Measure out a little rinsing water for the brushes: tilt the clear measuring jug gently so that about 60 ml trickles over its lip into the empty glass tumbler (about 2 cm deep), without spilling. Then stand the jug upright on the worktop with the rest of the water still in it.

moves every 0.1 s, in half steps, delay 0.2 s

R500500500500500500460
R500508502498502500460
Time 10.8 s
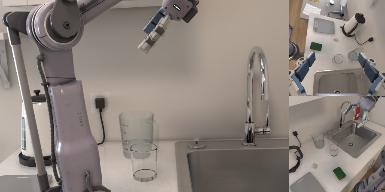C511 R499508459436569534513467593106

R501520504496506499460
R502534512491510498473
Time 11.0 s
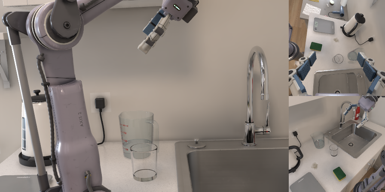C511 R499509459437570534514467593084

R504548522487516498500
R507558535486520499500
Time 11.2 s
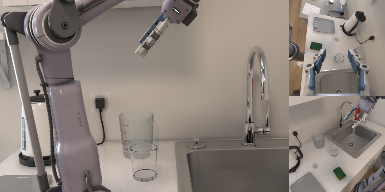C511 R499513460438571534517470594058

R509566547485524497500
R511568557483526497500
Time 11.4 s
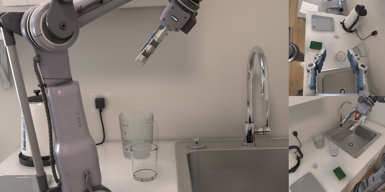C511 R499519464441573534524475594058

R512564563483528497500
R513560569483528497500
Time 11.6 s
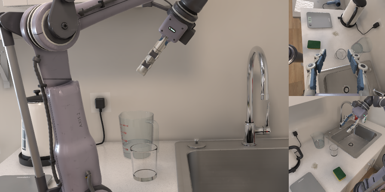C511 R500528472446576535535482592058

R513560571485528497500
R512558573487528496500
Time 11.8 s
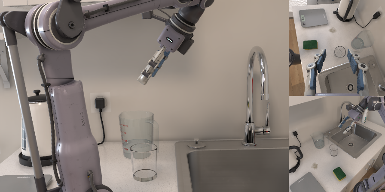C511 R502535479450579535544488589058

R512556575487528496500
R510556577487526498500
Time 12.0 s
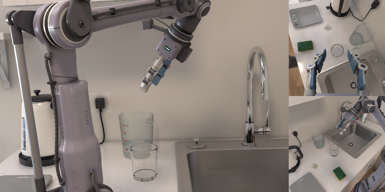C511 R503540485454581536551491586058

R511556579489526498500
R511556581491526498500
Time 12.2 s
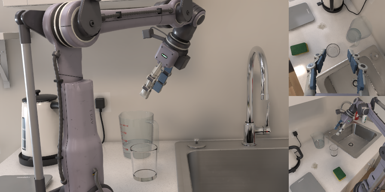C511 R504547496459584536561495579058

R509556580491524498500
R505554572491522498500
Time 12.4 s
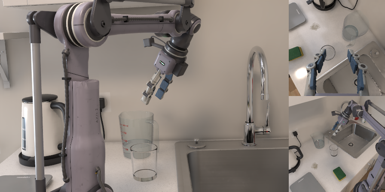C511 R505552502462585537566497575058

R502550563493518497500
R498540545496512499500
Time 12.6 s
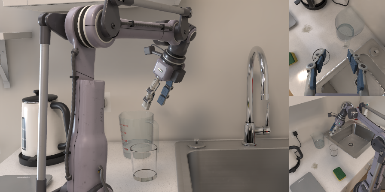C511 R505558510466586537572499569058

R497530527498508500500
R496518513500506500500
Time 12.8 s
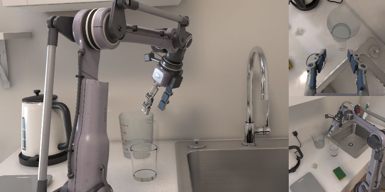C511 R505563516468587537575500566058

hold
hold
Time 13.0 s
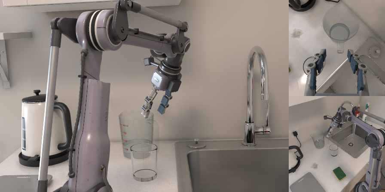C511 R505565517469587537577500564058

hold
hold
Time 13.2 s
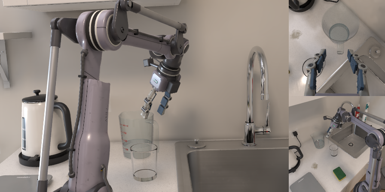C511 R504565517469587537577500564058

R501514508
R501530516
R497548525
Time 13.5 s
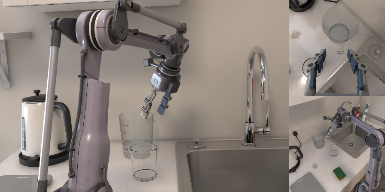C511 R505566518469587538577500564058

R493560530
R489562528
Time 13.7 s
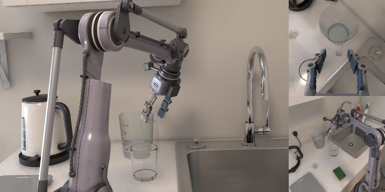C511 R504573521469587538577500564058

R486554523
R487538517
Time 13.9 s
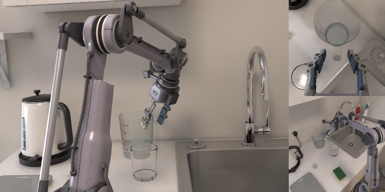C511 R503580524469587538577500564058

R492524512
R495512507
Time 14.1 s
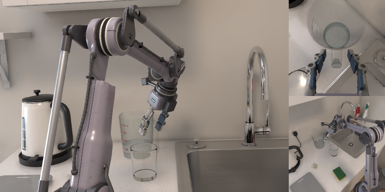C511 R501583526469587537577500564058

R498504502
hold
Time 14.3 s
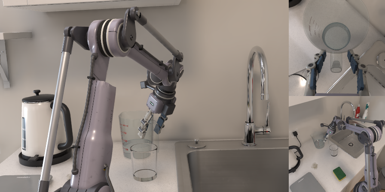C511 R501584526469587537577500564058

hold
R500500500500502500460
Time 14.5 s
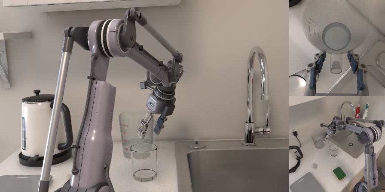C511 R501584526469587537577500564058

R500500500500502500460
R500500500500500500460
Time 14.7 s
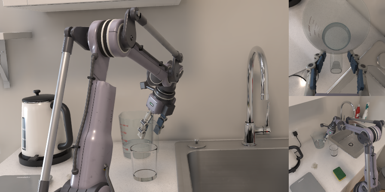C511 R501584526469587538577500563054

R500500502500500500464
hold
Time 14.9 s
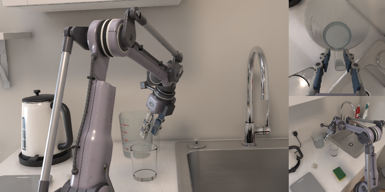C511 R501584526469587538578500563020

hold
hold
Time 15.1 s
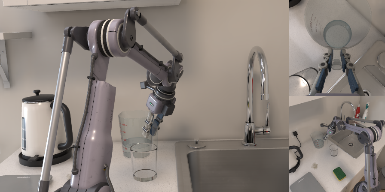C511 R501584526469587538578500563020

hold
hold
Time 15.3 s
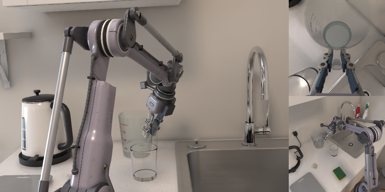C511 R501584526469587538578500563019

hold
hold
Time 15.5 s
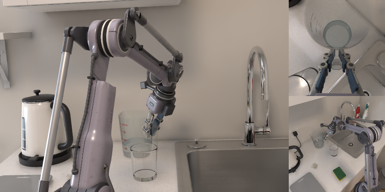C511 R501584526469587538578500563015

hold
R501488496
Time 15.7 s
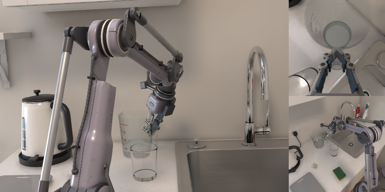C511 R501584526469587538578500563014

R506476491
R518462478
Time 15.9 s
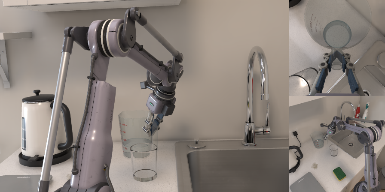C511 R501583526469588537578500563014

R534454465500498500500
R550450450
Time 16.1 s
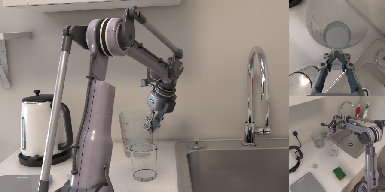C511 R503580524470588537578500563014

R560452440498500498500
R567458437495500495500
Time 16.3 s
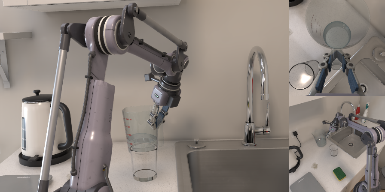C511 R510573517470588536577500564014

R571462434493500493500
R568466428490500492500
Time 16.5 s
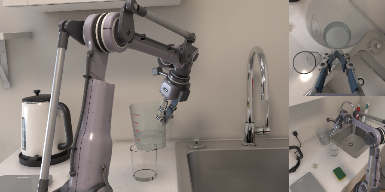C511 R515570512472590534577500564014

R563468423488502490500
R551472415486502488500
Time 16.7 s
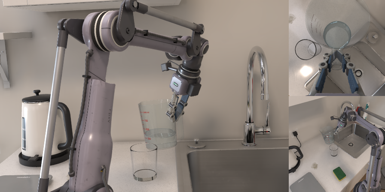C511 R525566502476593529577500564014

R536474410483500485500
R515478404481498485500
